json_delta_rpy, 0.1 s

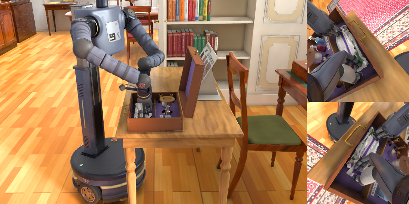R 502 -333 32, 17 -29 -94, -46 82 -34, 16, tips 15 31 124, 24 62 125, 6 62 125, -10 40 66, -22 39 60. L 384 -127 32, -17 30 -94, -47 82 34, 16, tips 15 -32 124, 24 -62 125, 6 -62 125, -10 -40 66, -21 -39 59. Base. Camera 1265 -1569 742, -45 80 -39, 88 48 -2

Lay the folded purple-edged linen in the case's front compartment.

{"right": {"position": {"x": 1.6, "y": -3.0, "z": -0.2}, "grip": 0.17}}
